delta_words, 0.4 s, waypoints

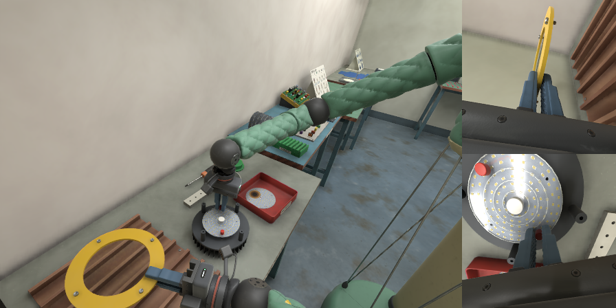R 20 580 587, 1 100 0, -94 1 33, 11. L -114 484 282, -97 1 22, 1 100 0, 7. Base. Camera 658, 5 53 84, 100 -9 0

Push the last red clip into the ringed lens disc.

R right 1 down 14 tipaway 0 close 11 L right 1 up 2 tipaway 0 close 7 B500500500
